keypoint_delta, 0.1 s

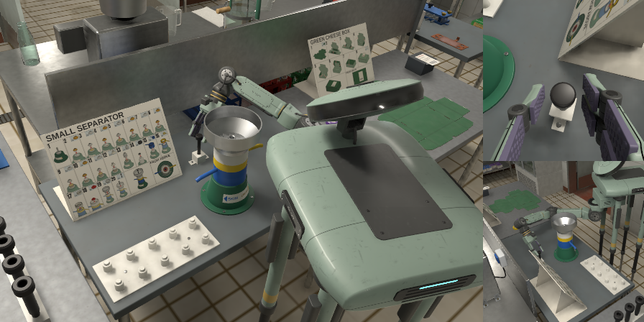R -82 1008 1311, -39 76 -52, -80 0 60, 44. Base. Camera 1130, 5 65 76, 100 -8 0

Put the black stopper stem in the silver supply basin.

R500500500482500514518500486 B500500500
